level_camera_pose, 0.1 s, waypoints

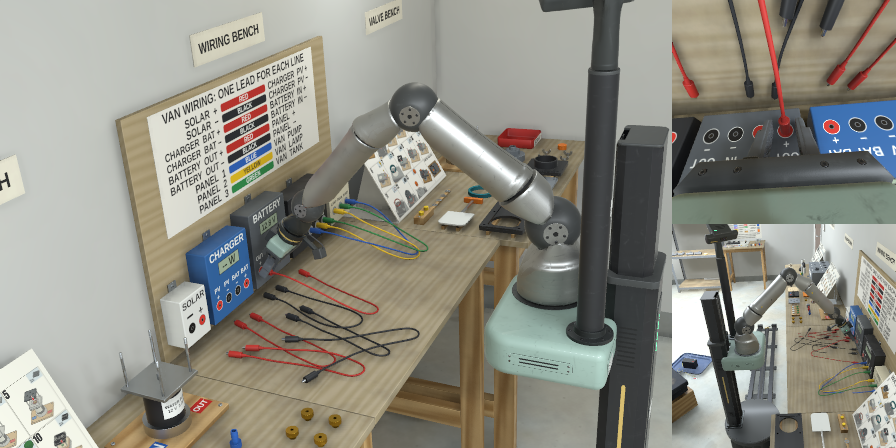R -231 858 1764, -52 82 26, -45 0 -89, 31. Base. Camera 951, -3 39 92, 100 8 0
R442714691448582526455500411031 B500500500

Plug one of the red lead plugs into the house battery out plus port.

R442714691448582526455500411030
